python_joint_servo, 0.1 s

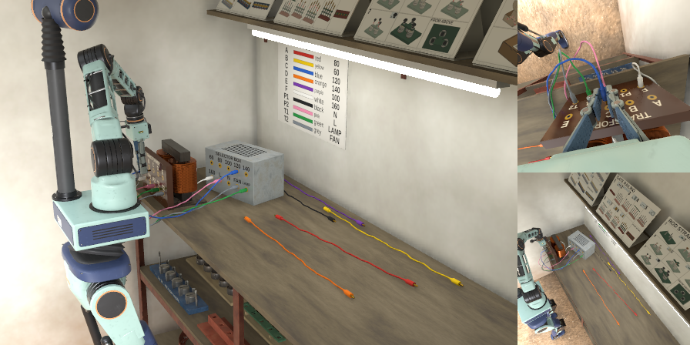R joints -84 44 -27 86 18 52 53, 284 512 131, 8 0 -100, 0 100 0, 12. Torso joints 423. Base. Camera -510 -1988 966, 43 84 -31, 89 -46 -1
arm.servo_j([-1.464, 0.774, -0.476, 1.502, 0.316, 0.915, 0.925])
arm.gripper.move(0.012)
torso.move(0.423)
base.move(0.000, 0.000, 0.000)

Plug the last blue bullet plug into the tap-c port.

arm.servo_j([-1.452, 0.778, -0.470, 1.496, 0.320, 0.915, 0.913])
arm.gripper.move(0.000)
